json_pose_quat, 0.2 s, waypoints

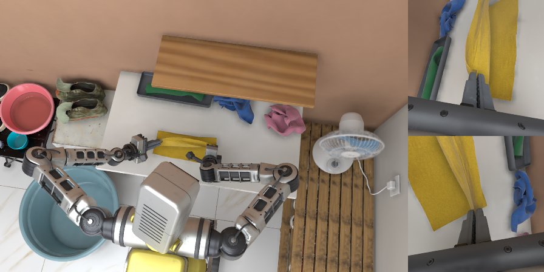R 440 -94 835, 68 6 -74, 74 -5 67, 3. L 429 138 842, 57 -62 -55, -67 4 -74, 2. Base. Camera -19 -168 2320, 32 7 -94, 16 -99 -2
{"right": {"position": [0.440, -0.094, 0.835], "rotation": [0.231, 0.667, 0.650, 0.281], "gripper": 0.003}, "left": {"position": [0.429, 0.138, 0.842], "rotation": [0.063, -0.504, 0.720, -0.473], "gripper": 0.002}, "base": [0.000, 0.000, 0.000]}

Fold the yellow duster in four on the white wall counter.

{"right": {"position": [0.452, -0.095, 0.848], "rotation": [0.224, 0.670, 0.652, 0.276], "gripper": 0.004}, "left": {"position": [0.447, 0.138, 0.861], "rotation": [0.057, -0.509, 0.722, -0.466], "gripper": 0.004}}
